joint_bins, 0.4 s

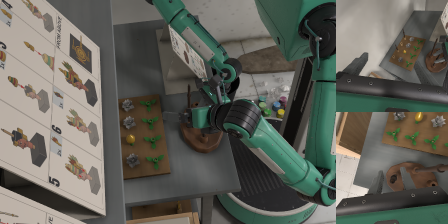R joints 85 -3 -122 114 42 -76 -62, 407 102 196, 48 12 -87, 25 -97 1, 40. L joints 27 45 9 121 -91 89 -49, 532 309 522, 48 -69 -55, -87 -25 -43, 110. Torso joints 782. Camera 728 1007 1467, -13 -60 -79, -96 27 -5

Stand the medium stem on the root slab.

150 139 150 153 155 117 125 93 128 128 128 128 128 128 128 255 128
